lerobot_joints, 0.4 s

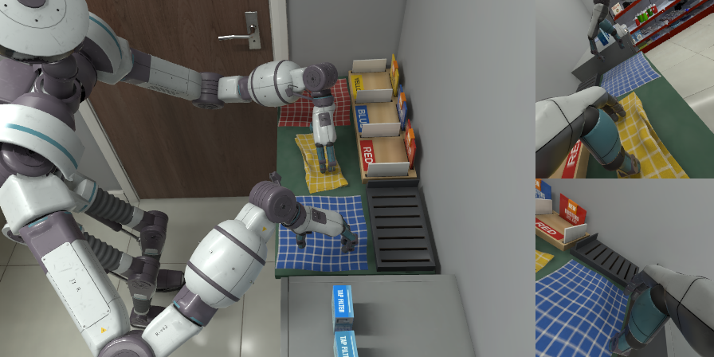R joints 72 48 -45 116 37 -83 49, 732 -217 91, 1 1 -100, 100 0 1, 90, tips 22 2 153, 30 113 155, 6 113 154. L joints 64 26 -23 92 67 -92 -49, 743 144 27, 1 1 -100, -18 98 1, 90, tips 22 -2 153, 30 -113 155, 5 -113 154. Torso joints 423. Base. Camera 689 -820 1125, -8 62 -78, 100 3 -8
{"right_j1.pos": 71.5, "right_j2.pos": 48.4, "right_j3.pos": -45.2, "right_j4.pos": 115.6, "right_j5.pos": 36.9, "right_j6.pos": -82.5, "right_j7.pos": 49.3, "right_grip.pos": 76, "right_thumb_x.pos": 21.5, "right_thumb_y.pos": 2.3, "right_thumb_z.pos": 153.4, "right_index_x.pos": 30.1, "right_index_y.pos": 112.9, "right_index_z.pos": 154.6, "right_middle_x.pos": 6.0, "right_middle_y.pos": 113.3, "right_middle_z.pos": 154.3, "left_j1.pos": 63.9, "left_j2.pos": 25.8, "left_j3.pos": -22.9, "left_j4.pos": 92.3, "left_j5.pos": 66.7, "left_j6.pos": -91.7, "left_j7.pos": -48.7, "left_grip.pos": 76, "left_thumb_x.pos": 21.5, "left_thumb_y.pos": -2.5, "left_thumb_z.pos": 153.5, "left_index_x.pos": 29.9, "left_index_y.pos": -113.1, "left_index_z.pos": 154.6, "left_middle_x.pos": 5.5, "left_middle_y.pos": -112.8, "left_middle_z.pos": 154.3, "t1.pos": 423.3, "forward.pos": 0.0, "left.pos": 0.0, "turn_left.pos": 0.0}

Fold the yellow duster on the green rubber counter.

{"right_j1.pos": 71.5, "right_j2.pos": 48.4, "right_j3.pos": -45.2, "right_j4.pos": 115.6, "right_j5.pos": 36.9, "right_j6.pos": -82.5, "right_j7.pos": 49.3, "right_grip.pos": 76, "right_thumb_x.pos": 21.6, "right_thumb_y.pos": 2.8, "right_thumb_z.pos": 153.5, "right_index_x.pos": 30.1, "right_index_y.pos": 112.8, "right_index_z.pos": 154.6, "right_middle_x.pos": 6.0, "right_middle_y.pos": 113.4, "right_middle_z.pos": 154.3, "left_j1.pos": 63.5, "left_j2.pos": 25.7, "left_j3.pos": -22.9, "left_j4.pos": 92.1, "left_j5.pos": 66.7, "left_j6.pos": -91.3, "left_j7.pos": -48.7, "left_grip.pos": 76, "left_thumb_x.pos": 21.6, "left_thumb_y.pos": -2.4, "left_thumb_z.pos": 153.5, "left_index_x.pos": 29.8, "left_index_y.pos": -113.5, "left_index_z.pos": 154.6, "left_middle_x.pos": 5.5, "left_middle_y.pos": -112.3, "left_middle_z.pos": 154.3, "t1.pos": 423.3, "forward.pos": 0.0, "left.pos": -0.1, "turn_left.pos": 0.0}
